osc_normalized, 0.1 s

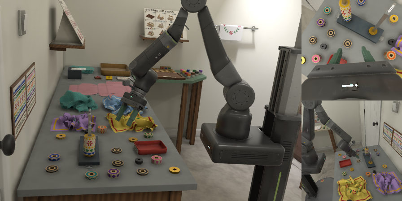R 540 -21 123, 40 37 -84, 68 -74 0, 62. Base. Camera 530 1231 592, -8 -96 -28, -100 6 8

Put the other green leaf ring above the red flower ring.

[-0.103, -0.104, -0.026, 0.001, -0.002, -0.037, -0.13, 0.000, 0.000, 0.000]
